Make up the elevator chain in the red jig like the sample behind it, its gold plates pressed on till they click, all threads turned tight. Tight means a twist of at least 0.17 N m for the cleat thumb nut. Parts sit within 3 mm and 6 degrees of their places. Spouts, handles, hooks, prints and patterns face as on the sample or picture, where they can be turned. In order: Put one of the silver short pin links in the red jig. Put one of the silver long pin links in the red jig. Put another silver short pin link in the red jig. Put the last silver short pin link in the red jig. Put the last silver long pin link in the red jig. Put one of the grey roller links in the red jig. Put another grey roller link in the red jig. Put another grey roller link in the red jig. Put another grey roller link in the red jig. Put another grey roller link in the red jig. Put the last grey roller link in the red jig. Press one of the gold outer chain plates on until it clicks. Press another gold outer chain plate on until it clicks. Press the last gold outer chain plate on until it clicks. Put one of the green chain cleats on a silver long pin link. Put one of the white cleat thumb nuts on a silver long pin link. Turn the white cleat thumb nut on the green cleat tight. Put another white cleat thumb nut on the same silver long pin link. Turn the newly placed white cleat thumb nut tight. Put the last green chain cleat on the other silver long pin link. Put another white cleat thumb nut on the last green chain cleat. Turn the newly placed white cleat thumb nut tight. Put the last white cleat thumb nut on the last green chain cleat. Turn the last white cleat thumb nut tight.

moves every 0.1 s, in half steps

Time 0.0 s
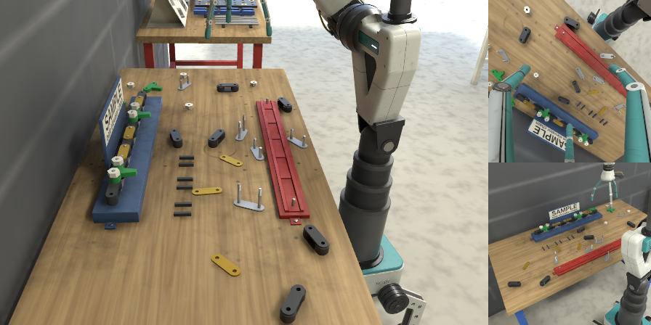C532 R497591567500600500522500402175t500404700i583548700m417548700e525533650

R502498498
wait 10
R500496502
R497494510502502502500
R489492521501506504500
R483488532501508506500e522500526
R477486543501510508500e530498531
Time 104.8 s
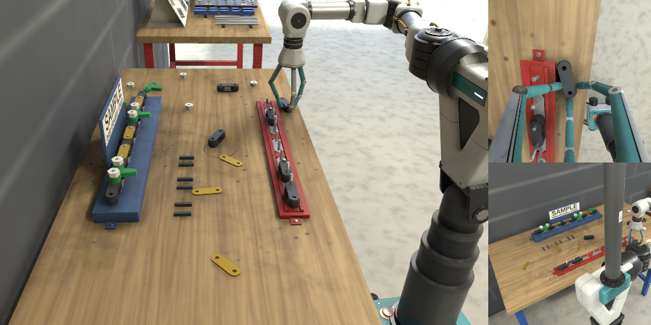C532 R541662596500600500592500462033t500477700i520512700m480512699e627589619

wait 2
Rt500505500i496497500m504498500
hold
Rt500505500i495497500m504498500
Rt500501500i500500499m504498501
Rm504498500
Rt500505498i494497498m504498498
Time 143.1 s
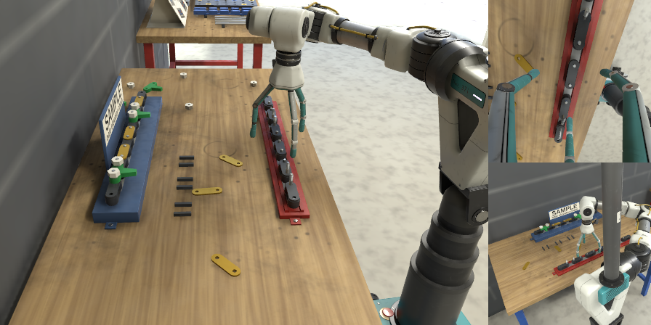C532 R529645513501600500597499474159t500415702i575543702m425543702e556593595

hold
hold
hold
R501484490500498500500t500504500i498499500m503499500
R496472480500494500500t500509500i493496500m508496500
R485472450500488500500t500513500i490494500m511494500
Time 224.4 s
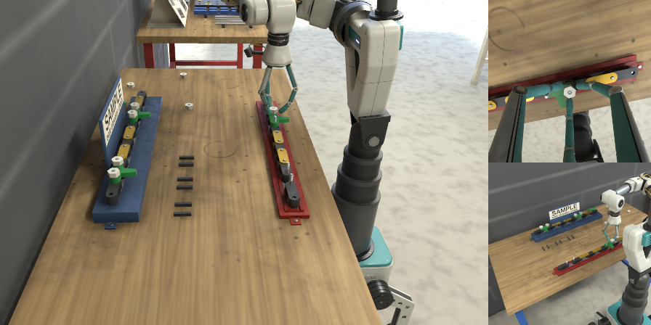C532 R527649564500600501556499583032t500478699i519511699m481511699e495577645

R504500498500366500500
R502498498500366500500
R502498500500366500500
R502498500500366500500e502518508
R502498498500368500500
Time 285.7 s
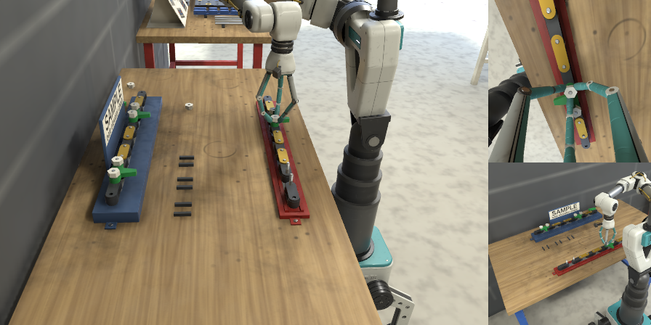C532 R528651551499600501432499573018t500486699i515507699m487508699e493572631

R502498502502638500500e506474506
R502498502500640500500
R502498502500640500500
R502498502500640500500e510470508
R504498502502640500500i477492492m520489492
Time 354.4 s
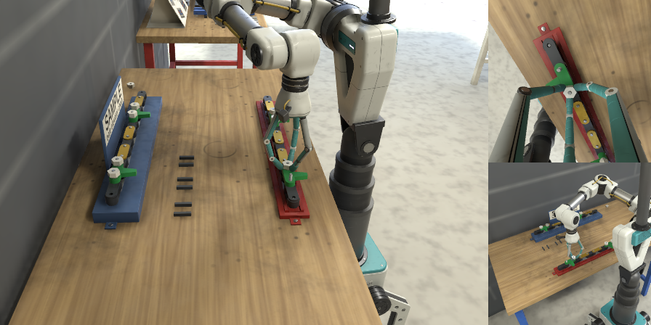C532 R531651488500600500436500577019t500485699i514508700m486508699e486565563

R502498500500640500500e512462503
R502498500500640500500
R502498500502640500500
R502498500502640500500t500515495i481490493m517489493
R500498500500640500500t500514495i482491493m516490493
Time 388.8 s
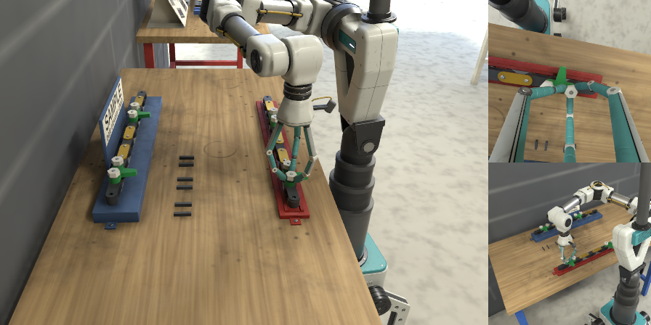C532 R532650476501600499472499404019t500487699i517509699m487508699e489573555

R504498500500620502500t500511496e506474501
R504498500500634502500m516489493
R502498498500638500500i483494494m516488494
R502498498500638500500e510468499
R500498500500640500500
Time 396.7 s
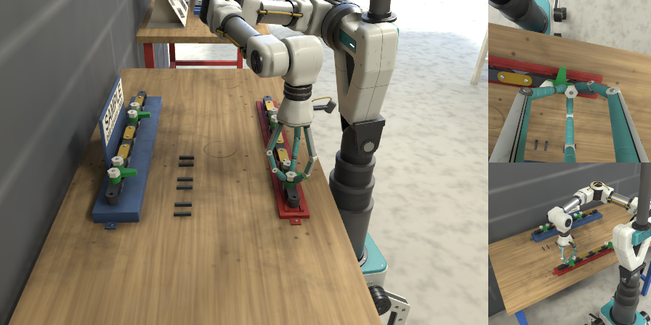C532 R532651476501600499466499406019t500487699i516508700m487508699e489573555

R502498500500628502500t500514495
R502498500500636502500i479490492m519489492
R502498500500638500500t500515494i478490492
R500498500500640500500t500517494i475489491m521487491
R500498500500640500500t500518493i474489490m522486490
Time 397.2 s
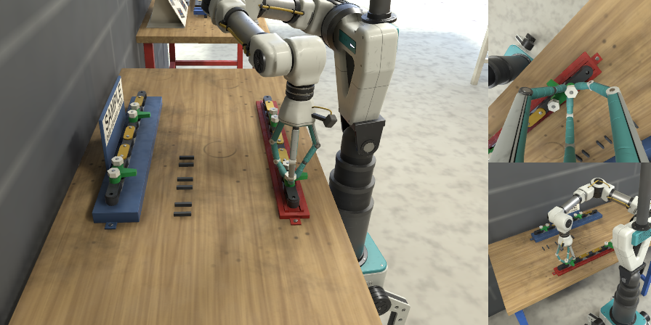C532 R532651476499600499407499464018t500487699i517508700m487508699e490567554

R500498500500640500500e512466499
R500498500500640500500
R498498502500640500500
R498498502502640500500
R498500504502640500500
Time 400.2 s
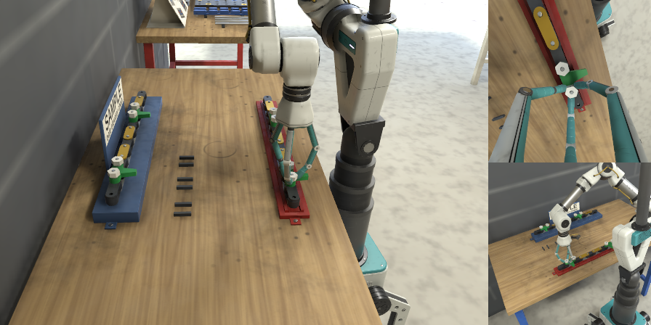C532 R532651475501600499567499426018t500488699i517506700m488511699e514531551

Ri469498489m518477489
hold
hold
Rt500508498i485497496m510489496
Rt500499500i500499500m501500500
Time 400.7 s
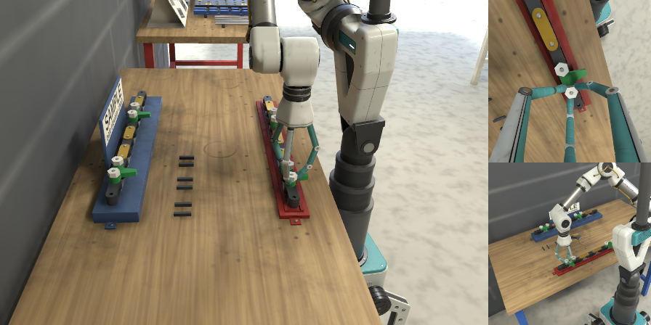C532 R532651475501600499566499425018t500487699i516508700m487509700e515531551

Ri501500500m500501500
Rt500499500i501501500m499501500
Rt500499500i502502500m499500500
Rt500498500i503502500m499501500
Rt500490500i507504500m493503499
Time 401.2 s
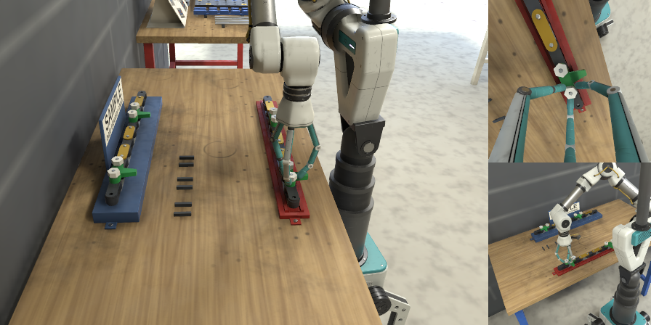C532 R532651476501600500566499424025t500484699i519509700m484511700e515531551

Rt500484500i510507500m487506499
Rt500482500i512508499m486507499
Rt500489500i507505499m491504500
hold
Ri500501500
R502492500
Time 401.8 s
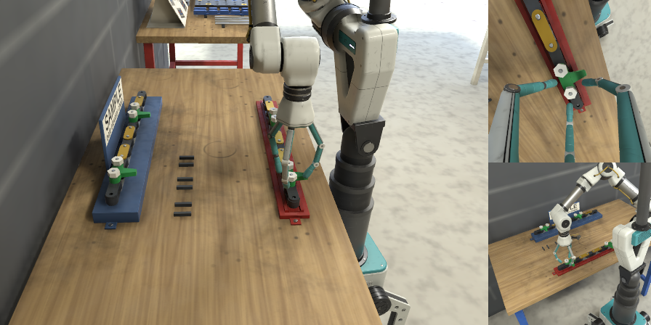C532 R532651476501600500566499425059t500464699i532518699m469518699e515531551

R502478500
R502454500
R502430500
R502408500500500502500
R502394500
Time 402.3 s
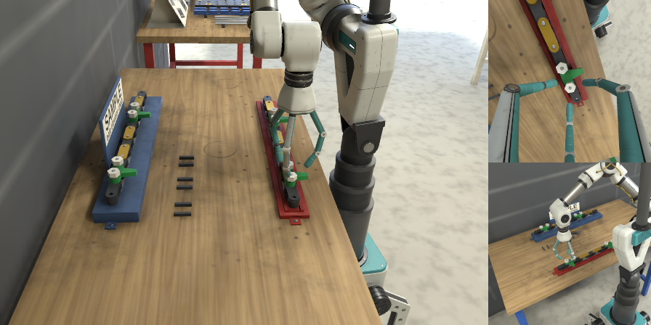C532 R532641476501600500566499425060t500464699i532518699m469518699e516527555

R502394500
R502404500502500502500
R502426500
R502446498
R504468500
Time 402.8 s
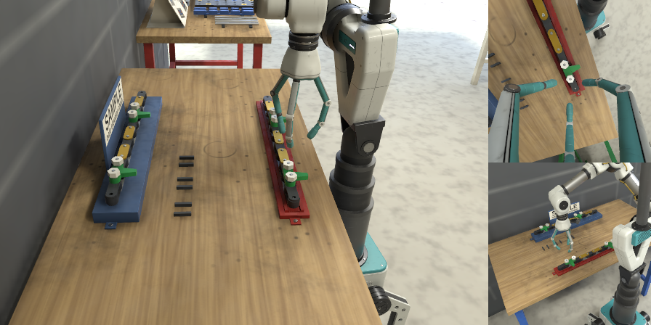C532 R532623476500600500566500425060t500464699i532518699m469518699e520521560

hold
R502492500
hold
hold
hold
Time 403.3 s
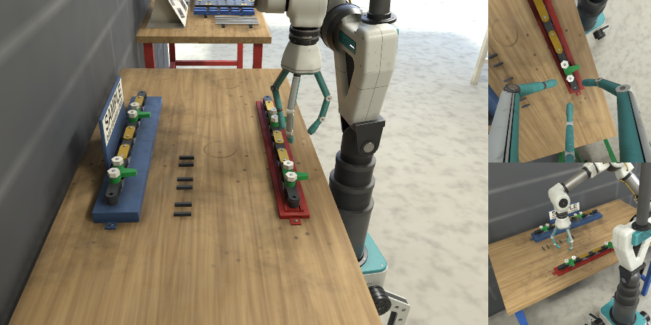C532 R532621476500600500566500425060t500464699i532518699m469518699e520520561

hold
hold
hold
hold
hold
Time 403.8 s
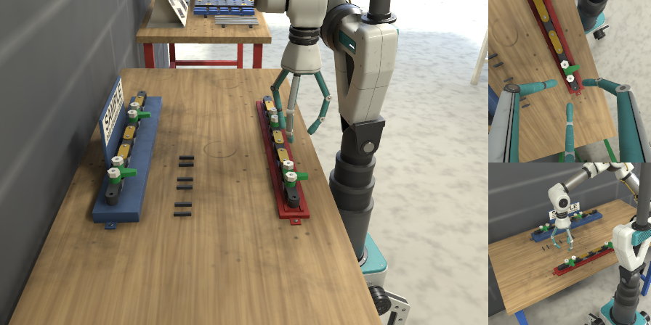C532 R532621476500600500566500425060t500464699i532518699m469518699e520520561

done
